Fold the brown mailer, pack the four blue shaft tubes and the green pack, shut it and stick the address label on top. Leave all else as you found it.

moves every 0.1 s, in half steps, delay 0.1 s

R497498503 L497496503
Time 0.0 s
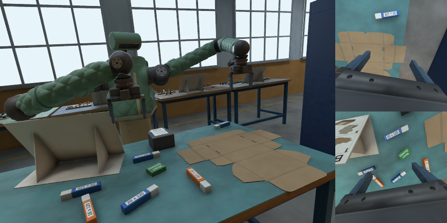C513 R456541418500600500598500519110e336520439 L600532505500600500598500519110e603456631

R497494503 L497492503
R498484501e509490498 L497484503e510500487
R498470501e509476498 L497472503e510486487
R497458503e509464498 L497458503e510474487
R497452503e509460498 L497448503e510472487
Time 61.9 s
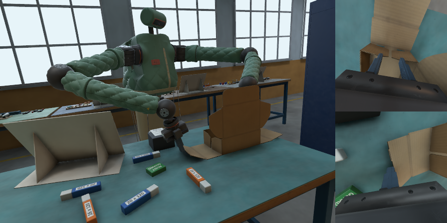C513 R508589442529595511589468533000e376491458 L597580475500600500535500406046e645484585

R556456524514500463514
R560462526514500463509
R560468526514500463537e507530505
R563474526512500467500
R564480528510500468540
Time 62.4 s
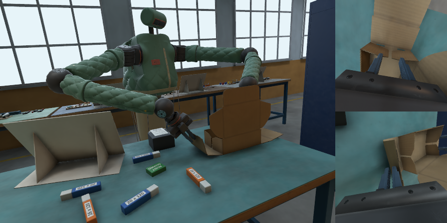C513 R522579447557579522574439528010e373496461 L597580475500600500535500406046e645484585

R565488529510500471540
R560494526510500474537
R556494524e540532495
R552496522500500500497
R548496520495500512500
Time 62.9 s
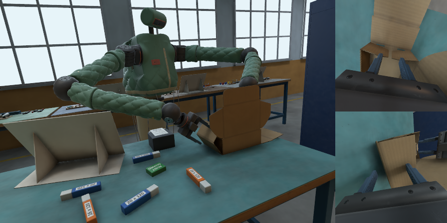C513 R537577453571565527560424523079e378505461 L597580475500600500535500406046e645484585

R542502520492500522490
R531502516490500529500
R524502514488498533496
R519504510485498535500
R511504507485500535493e578464475
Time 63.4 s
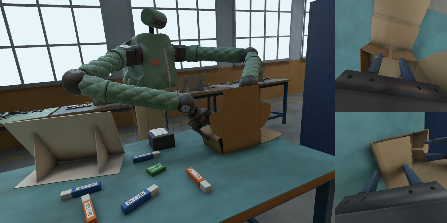C513 R546578456555581521575441528065e393499455 L597580475500600500535500406046e645484585

R505504503486500537500e578464478
R503502503486500537500
R504504505482500535500
R503506503480500532495
R503508500479502531500
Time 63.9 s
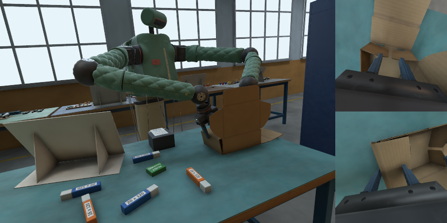C513 R547580457528596509589471534054e410489450 L597580475500600500535500406046e645484585

R503510500477502529500e582476492
R502514499472502523500e574482496
R502524496468502518496
R499532493465504508500
R495536491465502495492
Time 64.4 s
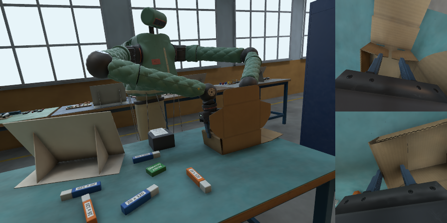C513 R548582456508598485593498536049e426483448 L597580475499600500535500406046e645484585

R491536489464500488500
R491534489466500487493
R492528494466500487500e509528505
R492526494468500490493
R493518498479498494500
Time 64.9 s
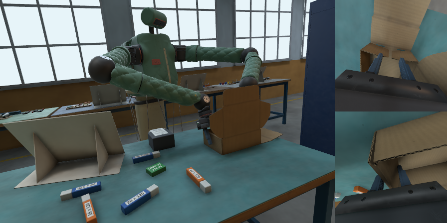C513 R547591453517588455594499535028e427488449 L597580475499600500535500406046e645484585

R492506499493500498492
R490498498
R486500496501500502493
R486500496
R486500496500500503485
